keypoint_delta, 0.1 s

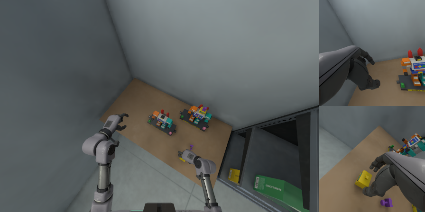R 195 924 -31, 0 100 0, -85 0 52, 60, tips 15 9 125, 24 84 125, 5 84 126, -11 40 66, -27 38 59. L -214 649 185, 29 90 31, -7 34 -94, 32, tips 15 -14 124, 23 -78 126, 5 -43 74, -11 -40 66, -27 -38 59. Base. Head 0 66. Camera 980, 0 91 41, 100 0 0

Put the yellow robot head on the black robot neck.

R496524494493501506509500497t500504500i500495500m500494500r500500499l500500500 L500500500500498504499501495t500499500i500501500m500500500r500500500l500500500
